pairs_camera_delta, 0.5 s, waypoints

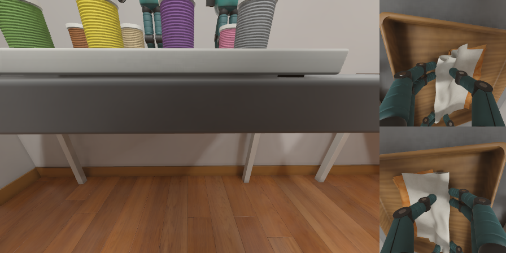R 83 -191 347, 0 80 60, 2 60 -80, 23, tips 0 -21 145, 12 19 146, -12 20 146. L -79 -193 342, 0 77 63, -2 -63 77, 24, tips 0 21 145, 12 -20 146, -12 -20 146. Base. Head 0 23. Camera 3, 0 -92 -39

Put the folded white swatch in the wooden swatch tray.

R: position x=+0 y=+0 z=-8 rotation rx=-2.0 ry=+0.1 rz=+0.0 grip=+13 thumb thumb_x=+0 thumb_y=-7 thumb_z=+0 index index_x=+0 index_y=+7 index_z=+0 middle middle_x=+0 middle_y=+6 middle_z=+0 | L: position x=+0 y=+0 z=-8 rotation rx=-2.6 ry=+0.0 rz=+0.0 grip=+13 thumb thumb_x=+0 thumb_y=+6 thumb_z=+0 index index_x=+0 index_y=-7 index_z=+0 middle middle_x=+0 middle_y=-7 middle_z=+0 | base forward=+0 left=+0 turn_left=+0.0
